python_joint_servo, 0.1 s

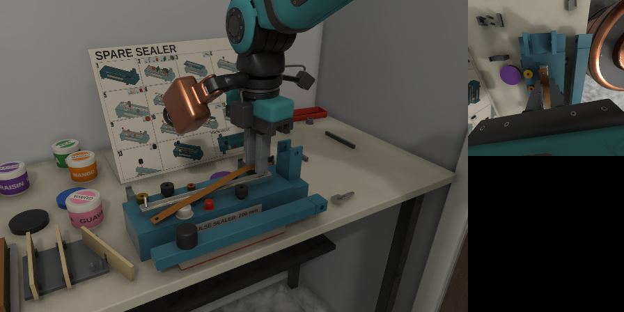R joints -15 -4 123 0 61 -98, 554 127 91, 0 0 -100, -92 -39 0, 14. Camera 33 313 379, 86 -24 -45, -27 -96 0
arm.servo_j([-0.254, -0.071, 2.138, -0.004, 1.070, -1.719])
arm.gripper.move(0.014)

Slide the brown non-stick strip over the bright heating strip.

arm.servo_j([-0.255, -0.070, 2.140, -0.004, 1.068, -1.720])
arm.gripper.move(0.000)
